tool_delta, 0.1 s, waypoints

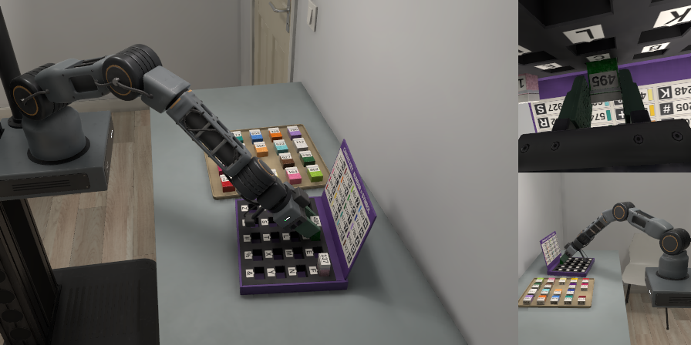R 126 739 816, 68 73 6, -8 -1 100, 33. Base. Camera 804, 1 59 81, 100 -2 0

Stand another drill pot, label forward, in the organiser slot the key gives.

R508500507500502500496 B500500500
